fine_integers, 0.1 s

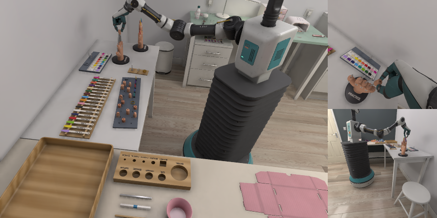R 501 -702 993, 1 0 -100, 81 -59 1, 4, tips 15 32 124, 16 59 126, 7 44 66, -10 42 59, -21 41 53. Base. Camera 996 559 1516, -44 -60 -66, -85 53 8
50073,-70229,99330,27948,14239,87,443,1514,3200,12423,1566,5893,12553,672,4393,6610,-1000,4170,5896,-2133,4074,5306,0,0,0

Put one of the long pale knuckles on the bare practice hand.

50110,-70195,98821,27945,14244,99,0,1536,3637,12317,1633,5404,12417,667,4410,6569,-1008,4169,5908,-2103,4075,5265,5,11,1
